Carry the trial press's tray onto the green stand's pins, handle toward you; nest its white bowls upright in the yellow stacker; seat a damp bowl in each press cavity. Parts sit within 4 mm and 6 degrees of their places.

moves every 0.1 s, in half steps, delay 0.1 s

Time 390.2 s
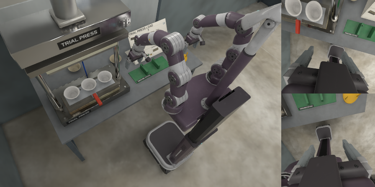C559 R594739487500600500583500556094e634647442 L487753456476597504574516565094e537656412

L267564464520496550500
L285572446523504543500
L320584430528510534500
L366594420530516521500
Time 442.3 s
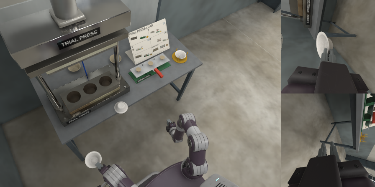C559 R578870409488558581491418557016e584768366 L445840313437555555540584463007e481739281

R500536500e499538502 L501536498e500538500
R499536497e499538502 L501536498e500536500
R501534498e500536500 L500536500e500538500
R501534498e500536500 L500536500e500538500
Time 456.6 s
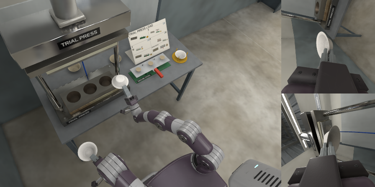C559 R485758421453442567471581550006e543739352 L445784313437555555540584463007e482684281

R507512504506518470500
R509514504509522460500
R511518505510522453500
R513520504512522450500
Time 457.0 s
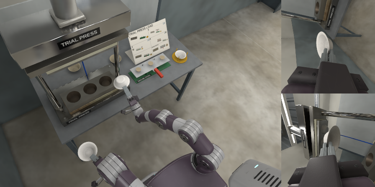C559 R486762422448452571505581558006e544734353 L445784313437555555540584463007e482684281

R515522501513522446500
R516522499514520445500
R518522496514518445500
R520522496513518446500
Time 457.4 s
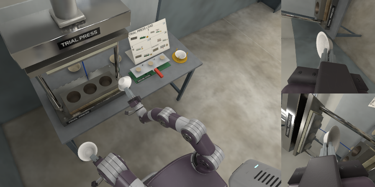C559 R489767422443467575545565562006e546727353 L445784313437555555540584463007e482684281

R521522493514516445500
R522522491516512445500
R526522488516510445500
R527522487515508443500
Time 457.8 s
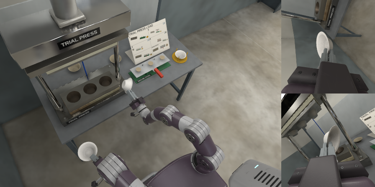C559 R494773421440483578571533562006e549721353 L445784313437555555540584463007e482684281

R528524485515506443500
R530524481516504445500
R530522479516502445500
R533522479515500443500
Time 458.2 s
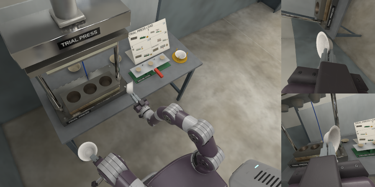C559 R499778417439497579579498561006e551716352 L445784313437555555540584463007e482684281

R535522475515498443500
R537522471516494445500
R538522470516492445500
R538522470516492445500
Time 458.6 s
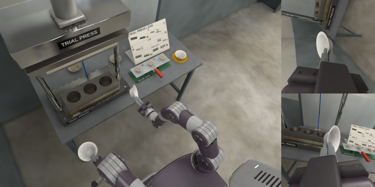C559 R507783411440516578566455560006e554708351 L445784313437555555540584463007e482684281

R539522466513490446500
R540522464513486446500
R542520461513484446500
R543518459513482446500
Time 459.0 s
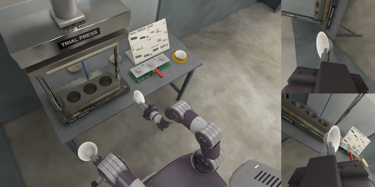C559 R515788404442530575540430559006e557704350 L445784313437555555540584463007e482684281

R545518455512480448500
R545518455512478450500
R542516456512478454500
R538512459510480458500
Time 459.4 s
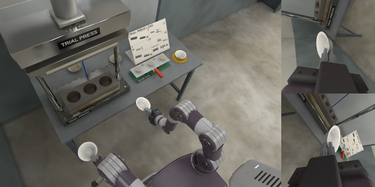C559 R525792394446547570497416554006e561697347 L445784313437555555540584463007e482684281

R533510465508482466500
R528508471506486474500
R519504480504490484500
R511500487501494489500
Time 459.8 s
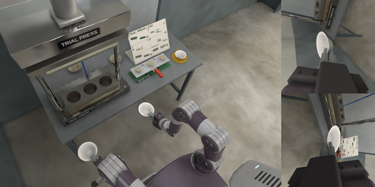C559 R531794388449554566475416549006e562694346 L445784313437555555540584463007e482684281

R505500494
hold
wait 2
B500499500
B502496500
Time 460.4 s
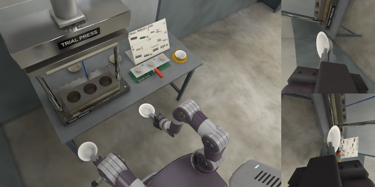C559 R531795387449556566471417548006e563694345 L445784313437555555540584463007e482684281

B504491500
B506485500
B508480500
B510475500
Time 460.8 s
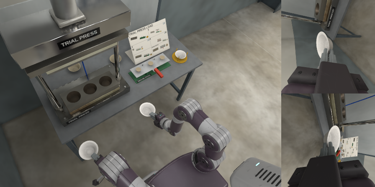C559 R533794390450556566471417548006e565694349 L446784316437555555540584463007e484684284

B512471500
B514467500
L502498501 B516462500
B517457500
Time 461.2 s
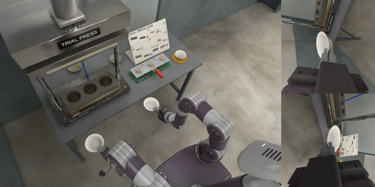C559 R541794401449556566471417548006e572694360 L454784327437555555540584463007e491684295

B519454500
B521450499
B522447499
B523444500
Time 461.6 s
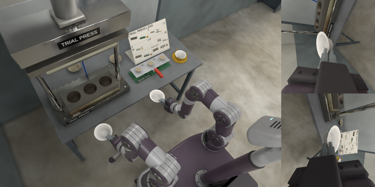C559 R554794422450556566471417548006e587694383 L467784348437555555540584463007e507684318

B524441500
B525438500
B527436500
B527434500
